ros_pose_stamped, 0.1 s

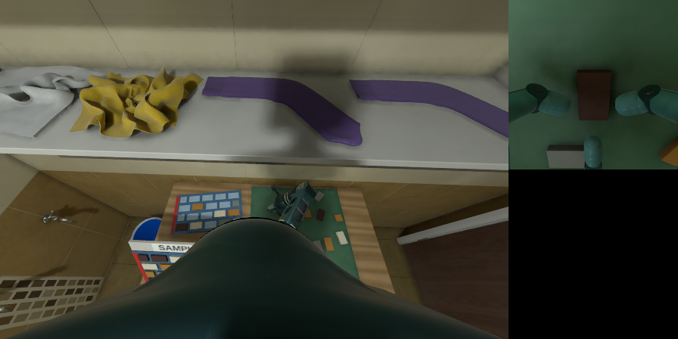R 393 -139 31, 0 0 -100, 2 -100 0, 47, tips 0 -32 137, 27 16 136, -28 16 136. Base. Head 0 57. Camera 99 0 892, 54 0 -84, 0 -100 0
pose: {position: {x: 0.3931, y: -0.1392, z: 0.0314}, orientation: {x: 1.000, y: 0.009, z: 0.001, w: 0.002}}
gripper: {position: 0.0467}
thumb: {thumb_x: 0.0000, thumb_y: -0.0317, thumb_z: 0.1367}
index: {index_x: 0.0272, index_y: 0.0157, index_z: 0.1361}
middle: {middle_x: -0.0276, middle_y: 0.0159, middle_z: 0.1361}
base: {forward: 0.0000, left: 0.0000, turn_left: 0.000}
head: {pan: 0.001, tilt: 1.000}

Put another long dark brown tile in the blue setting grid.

pose: {position: {x: 0.3937, y: -0.1394, z: 0.0181}, orientation: {x: 1.000, y: 0.009, z: 0.005, w: 0.002}}
gripper: {position: 0.0465}
thumb: {thumb_x: 0.0000, thumb_y: -0.0316, thumb_z: 0.1367}
index: {index_x: 0.0272, index_y: 0.0160, index_z: 0.1360}
middle: {middle_x: -0.0277, middle_y: 0.0161, middle_z: 0.1365}
head: {pan: 0.004, tilt: 1.000}
